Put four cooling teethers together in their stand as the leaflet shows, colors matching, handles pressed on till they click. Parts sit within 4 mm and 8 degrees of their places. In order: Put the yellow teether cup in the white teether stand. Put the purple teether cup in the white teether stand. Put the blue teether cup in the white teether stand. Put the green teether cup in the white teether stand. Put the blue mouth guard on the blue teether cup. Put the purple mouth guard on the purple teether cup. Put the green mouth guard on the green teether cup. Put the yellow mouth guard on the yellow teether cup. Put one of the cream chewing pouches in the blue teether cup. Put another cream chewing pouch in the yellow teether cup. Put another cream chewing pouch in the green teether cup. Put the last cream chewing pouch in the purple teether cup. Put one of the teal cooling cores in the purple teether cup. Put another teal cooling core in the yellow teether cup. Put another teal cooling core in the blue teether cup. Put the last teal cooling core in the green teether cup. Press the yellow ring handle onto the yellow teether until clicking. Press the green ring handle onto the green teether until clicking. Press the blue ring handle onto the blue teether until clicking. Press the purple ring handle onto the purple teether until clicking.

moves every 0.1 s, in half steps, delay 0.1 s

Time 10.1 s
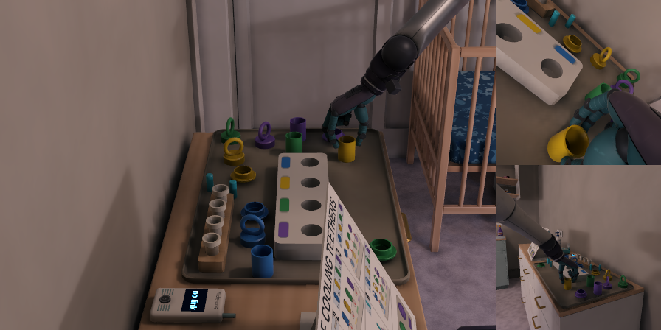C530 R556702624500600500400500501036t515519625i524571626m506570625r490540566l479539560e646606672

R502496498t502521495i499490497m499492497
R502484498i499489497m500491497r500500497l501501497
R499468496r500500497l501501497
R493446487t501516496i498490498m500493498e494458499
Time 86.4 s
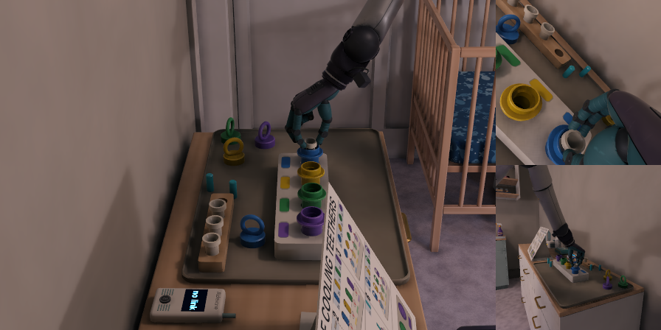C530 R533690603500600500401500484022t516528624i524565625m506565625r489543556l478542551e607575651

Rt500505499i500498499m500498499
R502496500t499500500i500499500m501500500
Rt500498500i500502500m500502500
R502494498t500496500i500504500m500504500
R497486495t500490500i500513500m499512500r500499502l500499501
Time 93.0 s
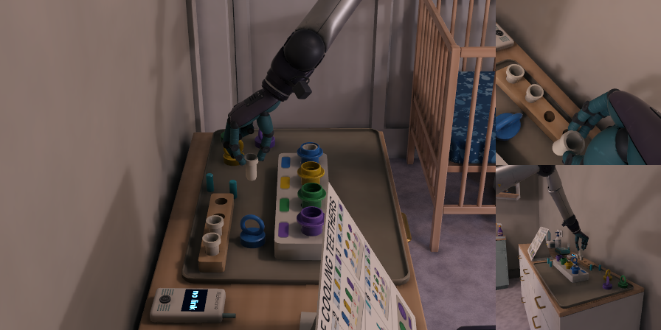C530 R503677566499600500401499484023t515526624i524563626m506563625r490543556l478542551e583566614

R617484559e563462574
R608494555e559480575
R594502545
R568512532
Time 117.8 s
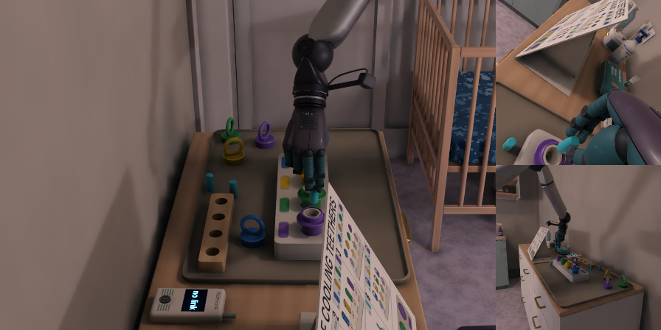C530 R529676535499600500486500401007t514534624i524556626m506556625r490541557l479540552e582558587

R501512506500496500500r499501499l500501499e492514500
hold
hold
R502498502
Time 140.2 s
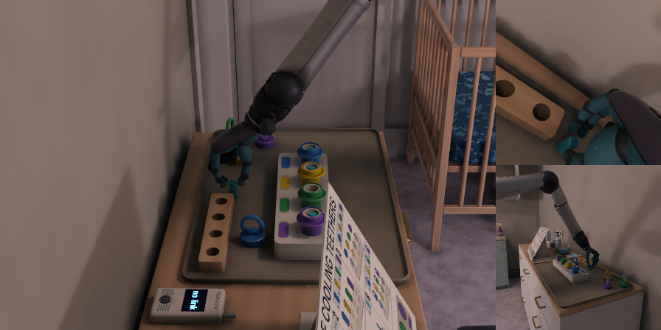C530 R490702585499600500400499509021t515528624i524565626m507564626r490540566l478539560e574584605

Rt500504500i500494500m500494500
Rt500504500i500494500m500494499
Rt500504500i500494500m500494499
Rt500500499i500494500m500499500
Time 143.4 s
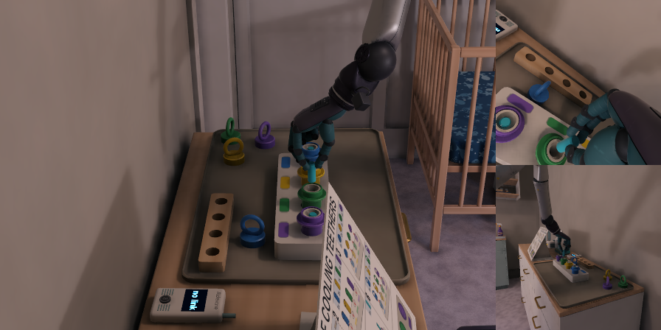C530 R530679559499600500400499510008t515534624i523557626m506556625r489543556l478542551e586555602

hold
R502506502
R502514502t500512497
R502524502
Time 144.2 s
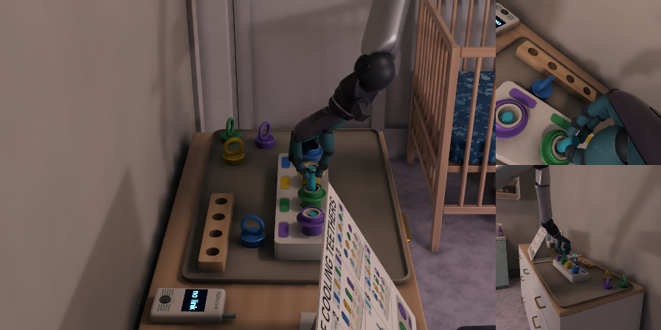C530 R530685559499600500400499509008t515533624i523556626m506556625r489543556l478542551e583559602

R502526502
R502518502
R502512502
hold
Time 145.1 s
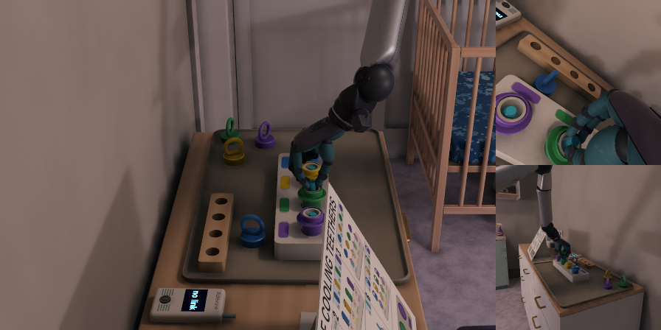C530 R530690559499600500400499509008t515533624i523557626m506556625r489543556l478542551e581564603

R500494502t500497500i500503500m500503500
R499488506t500495500i500505500m500505500
R497480513t500489500i500514500m500513500r500498504l501499504
R489468525t500493500i500511500m500511500r500499504l500499503e517476513
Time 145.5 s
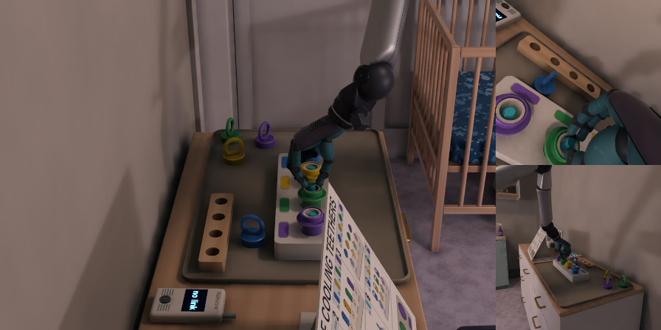C530 R530689559499600500400499509014t515530624i524559625m506559625r489543556l478542551e581563603

R483462534t500498500i500505500m500506500r500498507l501498506e520470516
R481468535t500501500i500501500r500499504l500499503e517474515
R484478530i500499500r500500503l500500503e512484510
R492490518r500500502l500500502e508492507
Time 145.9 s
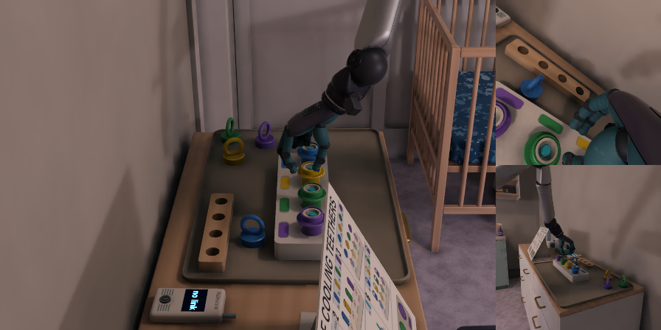C530 R527683565499600500400499509029t515525624i524569626m506569625r490541563l478539557e584559605

Rr500500502e503498503
Rr500500502
R502498502r500500502l501500501
hold
Rr500499501
Rt500496501i500506501m500502501r500499501
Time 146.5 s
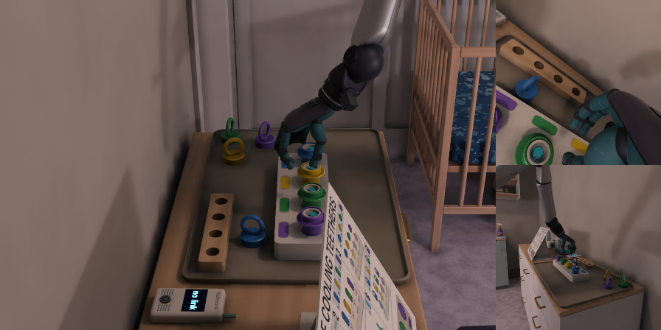C530 R526682566499600500400499510029t515524624i524569626m506569625r490541566l479539559e585558606

Rt500485502i500517502m500512502r500497512l501498506
Rt500473501i498529501m499525502r499509538l501500526
Rt501469498i497529498m498532500r497545554l497523546
Rt501477496m498525498r498562542l491558539
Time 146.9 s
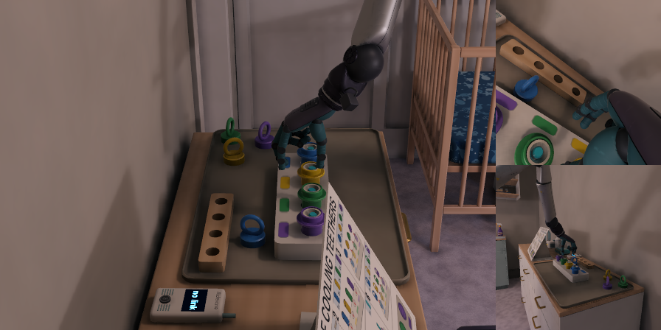C530 R526682566499600500400499509069t514505627i523592628m506586628r489541592l480537576e585558606

Ri499509497m499514497r499552518l492559519
Rr500530500l495542497
Rm500502500r500513498l501515494
Rl501507496
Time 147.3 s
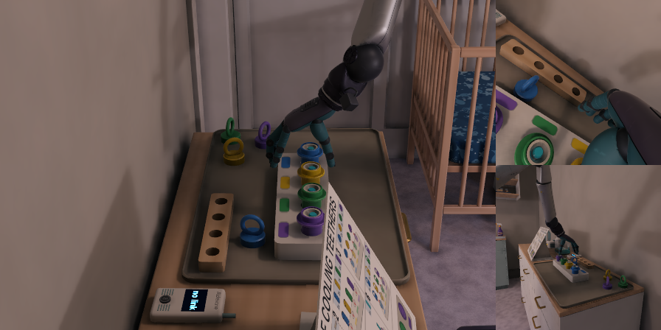C530 R526682566499600500400499509096t515488623i521603625m504606625r487603623l471599605e585558606

R502498502t500506501i500498500m500495500r500498499l501497501
R498494511500504500500t500518502i500489500m500488500r500489500l500491504
R490488521500508500500r500488500l500490504
R477486544500514500500t499513501i500493499m500488500r500488500
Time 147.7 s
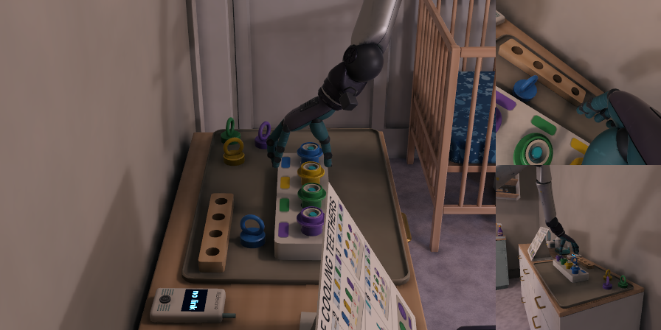C530 R526682567499600500401499511083t516498624i521595627m504598625r487599622l473592608e585557606

R463488567500518500500m500495500r500495500
R450494591500524500500t500502500i500496500m500495500r500495500e504504520
R441502607500528500500m500496500r500496500e499514523
R437508616500532500500t500498500i500501500m499500500e492524522
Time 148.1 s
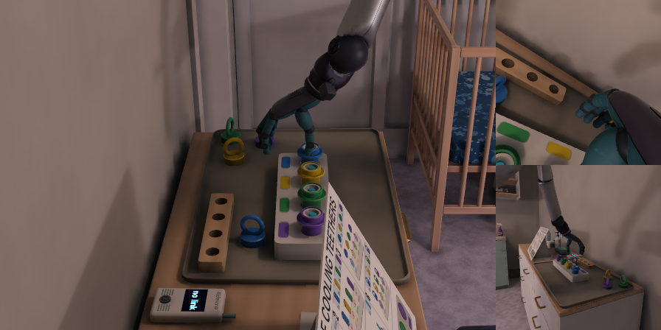C530 R519680579500600500403500522068t515507625i521589626m504590625r488590622l473589609e587556607

R435512618500532500500t500504500i500499500m500499500e488530521
R435516616500532500500t500500499i500498500m500498500e484538522
R433518619500532500500t500502500i500497500m500498500e481548525
R435522618500534500500t500499500m500498500e480558529
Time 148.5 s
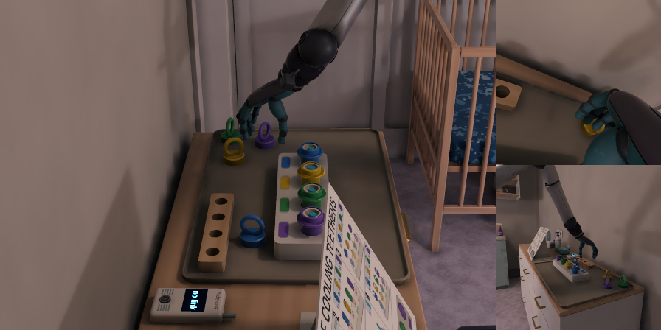C530 R507683599500600500409500541064t515508624i521587626m504588625r488587622l473589609e585561611

R435526616500532500500t500499500e480566531
R441530607502530502500e480572529
R449532595502528502500
R462532570502522502500
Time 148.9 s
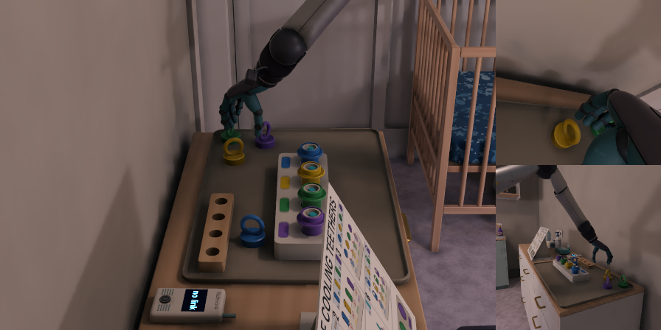C530 R495688619500600500418501558065t515507624i521587626m504587625r488587622l473589609e582572617

R475530546500516502500
R489520525
R496510511500504500500
hold
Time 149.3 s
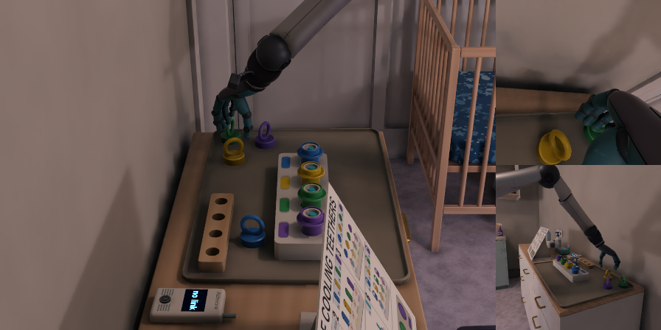C530 R491693627500600500424500565065t515507624i521587626m504587625r488587622l473589609e579581619

hold
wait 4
R502498498
hold
hold
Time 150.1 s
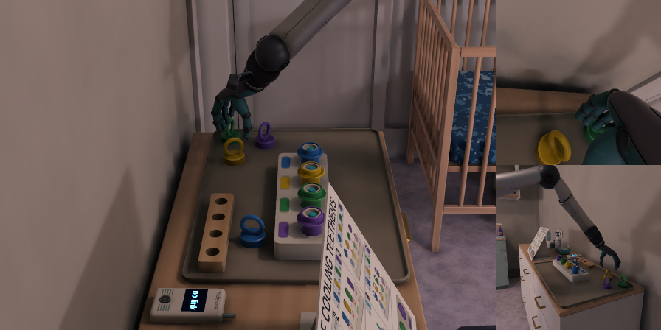C530 R491693627501600500424500565065t515507624i521587626m504587625r488587622l473589609e579582619

hold
R502510500500500502500
R502524500
R502540498
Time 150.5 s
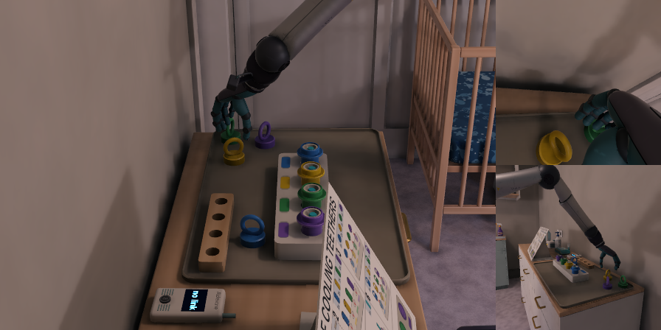C530 R490694627500600500424500565065t515507624i521587626m504587625r488587622l473589609e579582619

R502550498
R502552498
R502550500
R502542500
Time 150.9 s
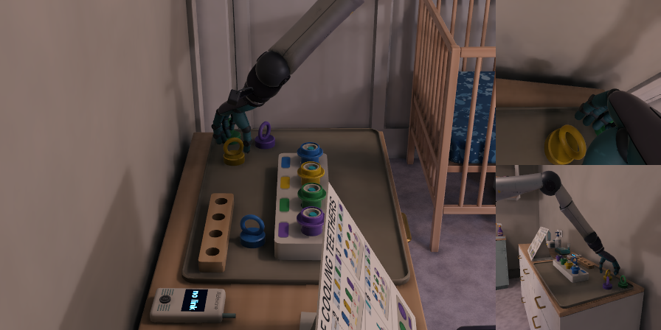C530 R490703627500600500424500565065t515507624i521587626m504587625r488587622l473589609e577588618

R502530502
R502520500
R502510500t500505500i500496500m500495500r500495500l500494500
hold
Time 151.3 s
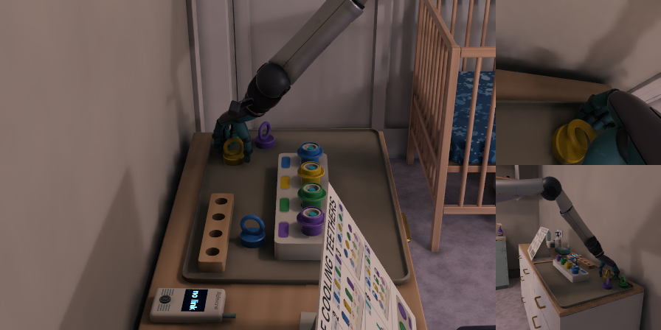C530 R490708627500600500424500565065t515507624i521587626m504587625r488587622l473589609e576594617

R502502500t500505500i500496500m500495500r500495500l500495500
Rt500504500i500496500m500495500r500495500l499495500
Rt500504500i500495500m500495500r500495500l500494500
Rt500504500i500495500m500495500r500495500
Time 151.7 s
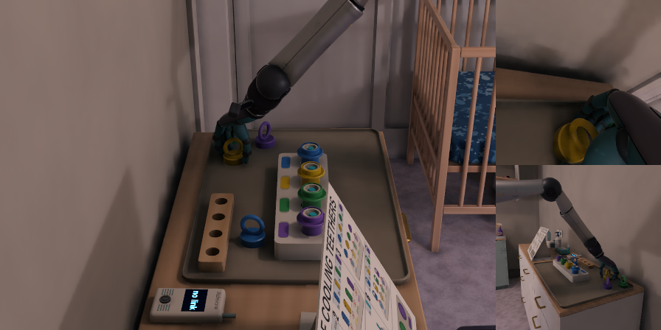C530 R490709627500600500424500565052t515513624i521581626m504580625r488580622l472581609e576595617

Rt500504500i500495500m500495500r500495500l500495500
Rt500504500i500495500m500495500r500495500l500495500
Rt500499500i500499500m500495500r500495500l500495500
Rt501514498i500493499m500497499r500496500l500498500
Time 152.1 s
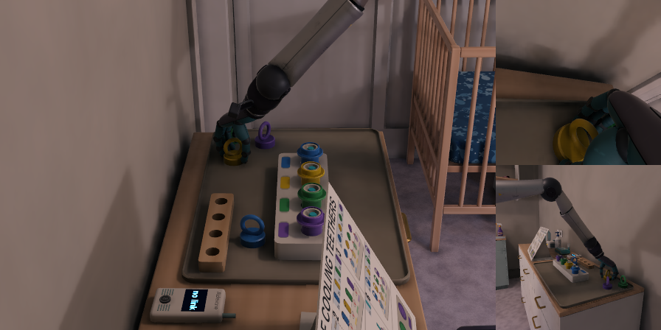C530 R490709627500600500424500565046t515515624i521577626m504575626r488575622l472575609e576595617

Rt502530493i500486497m500494498
Rt504543486i500479495m500491497
R502496502t503539486m500489496
R504484499500498500500t503539486i499475493m501485495r500497500l500497500
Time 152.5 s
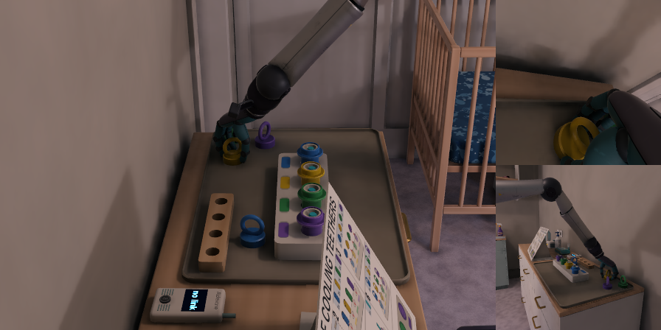C530 R490709627500600500424500565042t516519624i522577626m504576626r488571622l472573609e576595617

R506470499500494500500i498474493m501484495
R514456489500484500500t503534489i498475494m501485496
R524448477500474500500t502527493i499480496m501487497
R538444459500464500500
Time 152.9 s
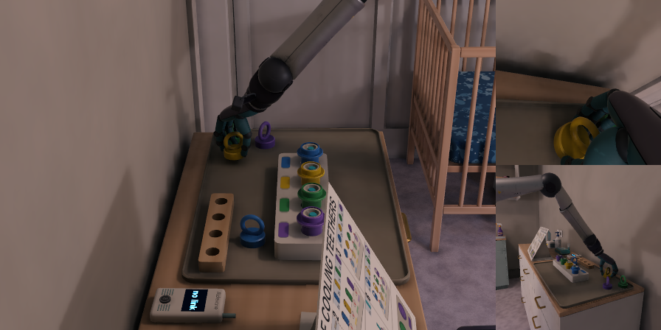C530 R491705626500600500422500562042t515520624i521577626m504576625r488568622l472570609e577590618

R550446446500458500500m501488497
R560450438500454500500i498481496
R564456435500452500500t503533490i498480495m500488496
R567462432500452498500t504537488i498478495m500487496
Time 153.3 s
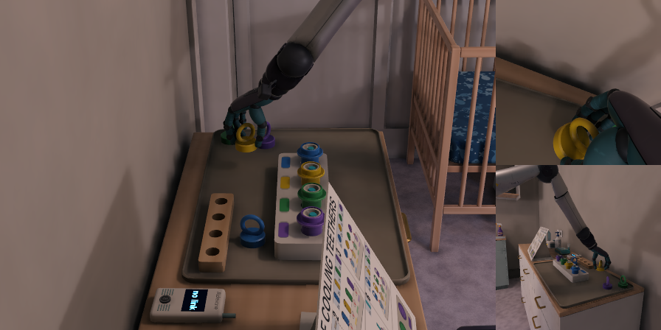C530 R499695617499600501408499538042t515518624i522576626m504575626r488568622l472570609e581576619

R567466432498452498500t504540486i499475494m501485496
R567468430498452498500
R567470430498452500500
R566472428500452500500
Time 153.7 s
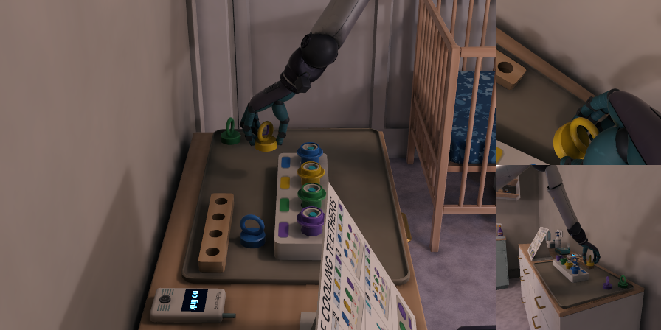C530 R511689605500600500400500510042t515519624i522576626m504575626r488568622l472570609e587567623

R567474430500454500500t503536488i498477494m500486496
R568478428500454500500t504539485i498475493m500485495
R569482430500454498500t504536488i498477494m501486496
R563490433498456498500t504539486i499475493m501485495
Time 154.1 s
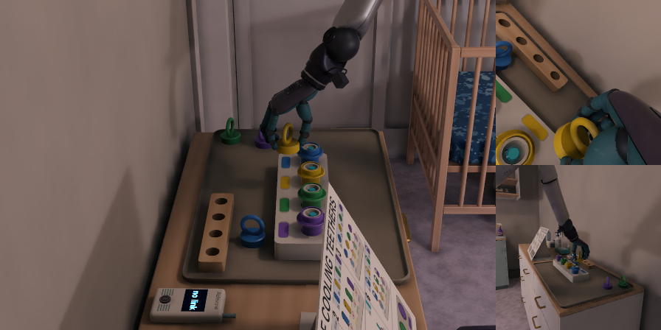C530 R522684592499600501402499481042t516519624i521577626m503575626r488568622l472570609e593562629

R555496441498460498500t503535488i499477494m501486496
R542504456498470500500t501528492i499481496m501488497
R529510471500478500500t501530492i499480496
R517510484t501528492i500481496
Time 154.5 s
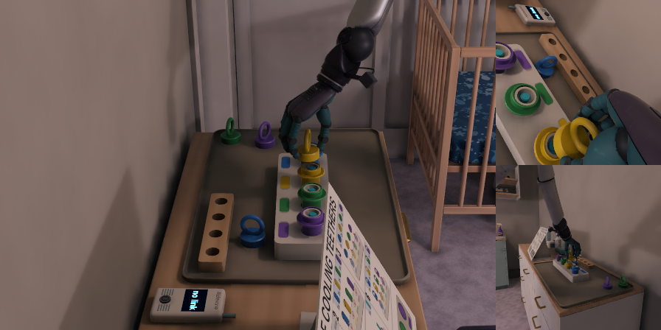C530 R531684582500600500408500460042t516519624i521577626m503575626r488568622l472570609e595562632

hold
Rm501489497
hold
hold
R502502500507496505500
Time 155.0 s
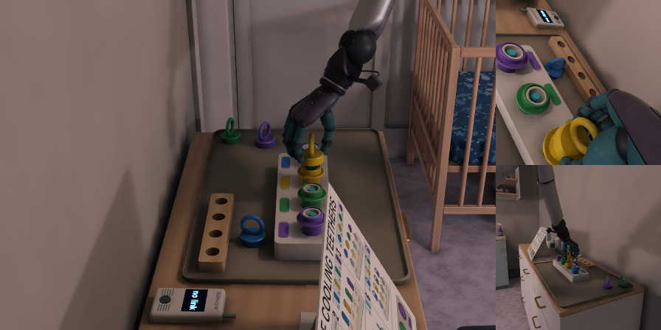C530 R533685581500600500410500457042t516519624i522577626m504575626r488568622l472570609e595563632

R503504497514492507500e495506497
R505506493518490508500
R505506493519490510500
R505508493519492510500
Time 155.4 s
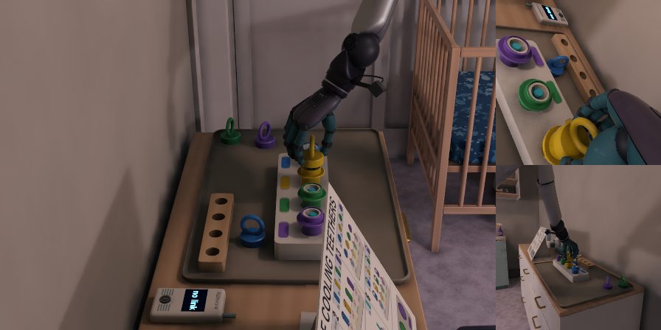C530 R533686581496600508412500453042t516519624i522577626m504575626r488568622l472570609e594564632

R505512495516496509500
R505512497511498506500
R504510499
hold
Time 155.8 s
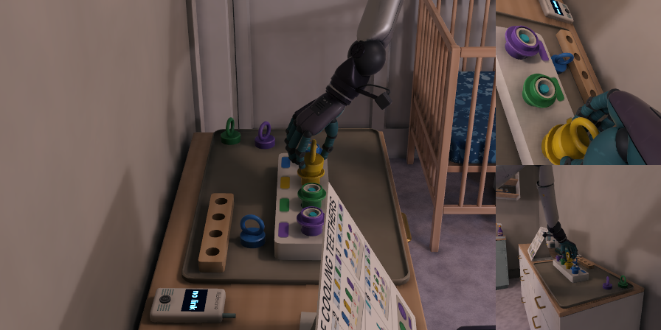C530 R533688580491598516413500450042t516519624i522577626m504575626r488568622l472570609e592565630

R501502504
R499500504498500500500
R499500504496500499500
R499500504491500496500
